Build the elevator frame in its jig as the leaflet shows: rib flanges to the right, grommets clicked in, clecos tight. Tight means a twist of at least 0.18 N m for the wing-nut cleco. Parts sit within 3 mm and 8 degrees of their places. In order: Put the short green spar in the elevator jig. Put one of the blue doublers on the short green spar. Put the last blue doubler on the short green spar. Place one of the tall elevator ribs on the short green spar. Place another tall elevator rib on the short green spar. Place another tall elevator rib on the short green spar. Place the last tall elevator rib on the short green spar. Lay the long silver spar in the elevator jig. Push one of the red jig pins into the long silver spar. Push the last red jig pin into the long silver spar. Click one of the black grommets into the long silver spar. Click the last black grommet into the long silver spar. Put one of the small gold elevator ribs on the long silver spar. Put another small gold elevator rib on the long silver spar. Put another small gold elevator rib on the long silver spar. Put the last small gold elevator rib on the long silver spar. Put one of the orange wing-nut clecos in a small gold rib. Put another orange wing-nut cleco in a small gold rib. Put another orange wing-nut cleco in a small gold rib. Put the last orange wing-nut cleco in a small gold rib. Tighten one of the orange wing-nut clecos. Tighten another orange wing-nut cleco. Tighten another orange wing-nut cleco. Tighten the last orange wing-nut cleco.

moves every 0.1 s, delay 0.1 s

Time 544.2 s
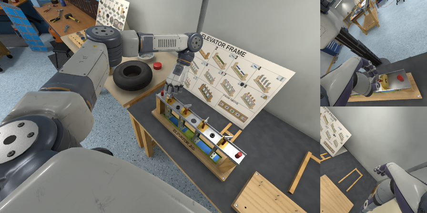C553 R646538235500600500556500583096t515488623i521606624m504606625r487607622l472604602e624549159 L514621362500600500550500587022t515472624i524434625m506435625r490460563l479461557e459559350

L498490500501446499500r500500502e459495498
L498495501500443499500l500500502e454500495
L499499500499442499500e449502491
L500500500500443499500
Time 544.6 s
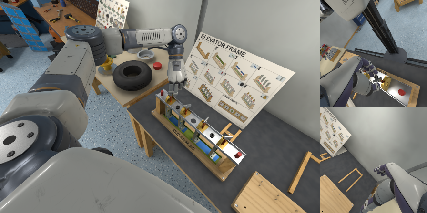C553 R646538235500600500556500583096t515488623i521606624m504606625r487607622l472604602e624549159 L514618362499600501481499598022t515472625i524435625m506435625r490460565l479461559e444558349

L500500500500443500500e449496485
L500500500500443499500
L500499500500448499500
L499499500500454499500e469488486
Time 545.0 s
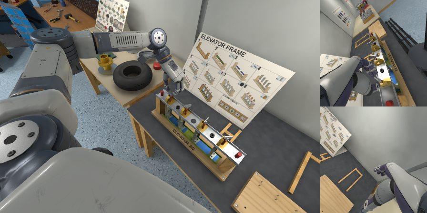C553 R646538235500600500556500583096t515488623i521606624m504606625r487607622l472604602e623549159 L514618362499600500415499553022t515472625i524435625m506435625r490460566l478461559e423557343

L500500500501457499500
L500500500501461499500
L501500499500464499500
L500500499500464500500
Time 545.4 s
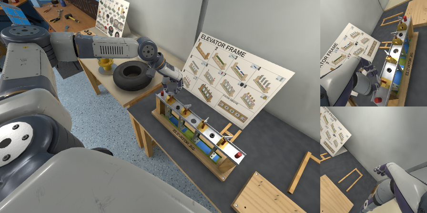C553 R646538235500600500556500583096t515488623i521606624m504606625r487607622l472604602e624549159 L514618362499600500400499492022t515472625i524435625m506435625r490460566l478461559e413553338

Re500501500 L500500499500463500500e498508499
L501499500500461499500e502517500
L501502501500459499500t500494500i500504500m500505500e509525504
L501508501501453500500e521527510
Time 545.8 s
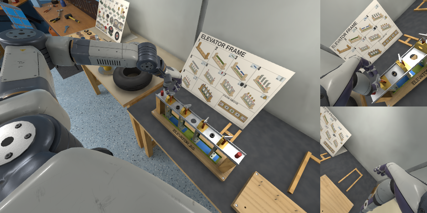C553 R646538235500600500556500583096t515488623i521606624m504606625r487607622l472604602e624549159 L514617362500600499419499441022t515472625i524435625m506435625r490460566l478461559e412556337

L500513501501454500500t500494500i500505500m500505500
L501509500501481500500t500494500i500505500m500505500
L501503500500513501500i500505500m500505500
L499501500500533501500t500498499i500501500m500501500
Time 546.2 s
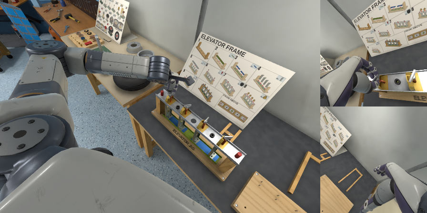C553 R646538235500600500556500583096t515488623i521606624m504606625r487607622l472604602e623549159 L514621362501600500459501409010t515465625i524440625m506441625r490460566l478461559e419564340

L498501500499541500500t501487495i499506498m500505497r500500499l501500499
L498501500499542500500t502478491i498510496m499508495r500500497l501500497
L500501500500540500500t502480492i498512496
L501501501500539500500i498513495m499506497r500500497l501500497
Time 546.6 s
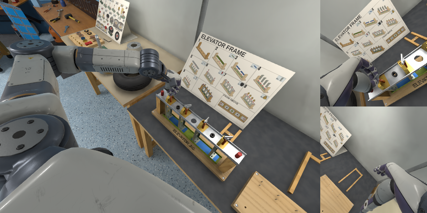C553 R646538235500600500556500583096t515488623i521606624m504606625r487607622l472604602e624549159 L514621362500600499418499443001t515459623i524441626m506446623r490460565l479461558e413562337

L501500501500538500500r500500497l501500497
L500500501500538499500m500507497
L500500500500539499500r500500497l500500498e514501508
L500500500500542500500t503485494r500499497l500500498
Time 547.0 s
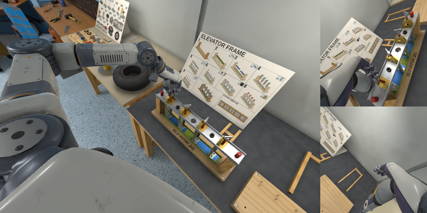C553 R646538235500600500556500583096t515488623i521606624m504606625r487607622l472604602e624549159 L513621362499600500400499495000t515459623i524442625m505446623r490460561l479461555e413561337

L501500500500545500500t502487495i497510496m500506497e528503514
L501500500499549500500t502488496m500505498r500499498l500499498
L501500500499552500500r500499498
L501501500500554500500t502489496
